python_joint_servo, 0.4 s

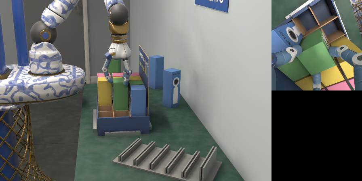R joints -11 36 -67 117 43 58 165, 357 -253 192, 1 4 -100, -44 90 3, 58, tips 0 -39 147, 29 16 146, -34 20 147. Torso joints 579. Base. Camera 195 -1552 569, 16 94 -31, 99 -17 0
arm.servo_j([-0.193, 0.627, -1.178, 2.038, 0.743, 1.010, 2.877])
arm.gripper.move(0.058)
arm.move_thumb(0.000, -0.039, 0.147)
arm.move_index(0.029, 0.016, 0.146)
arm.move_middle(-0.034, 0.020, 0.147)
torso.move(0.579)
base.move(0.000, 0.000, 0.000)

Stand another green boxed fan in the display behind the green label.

arm.servo_j([-0.177, 0.646, -1.147, 2.054, 0.768, 0.972, 2.853])
arm.gripper.move(0.043)
arm.move_thumb(0.000, -0.028, 0.144)
arm.move_index(0.025, 0.013, 0.145)
arm.move_middle(-0.024, 0.009, 0.144)
